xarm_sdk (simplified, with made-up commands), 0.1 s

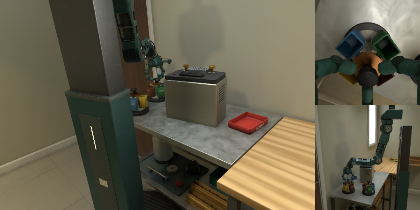R 474 127 121, 0 0 -100, -98 21 0, 37, tips 0 -27 136, 23 13 136, -23 14 136. Base. Camera -628 -611 470, 77 52 -36, 53 -84 -9
arm.set_servo_cartesian([474.4, 126.7, 120.9, 179.9, -0.1, -102.1])
arm.set_gripper_position(213)
arm.move_thumb(0.0, -27.0, 136.0)
arm.move_index(22.8, 13.2, 135.9)
arm.move_middle(-23.4, 13.5, 136.3)
base.move(0.0, 0.0, 0.0)

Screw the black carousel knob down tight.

arm.set_servo_cartesian([474.0, 127.1, 120.7, 180.1, -0.2, -100.2])
arm.move_thumb(0.0, -27.0, 136.8)
arm.move_index(22.9, 13.6, 136.0)
arm.move_middle(-23.4, 13.8, 136.3)
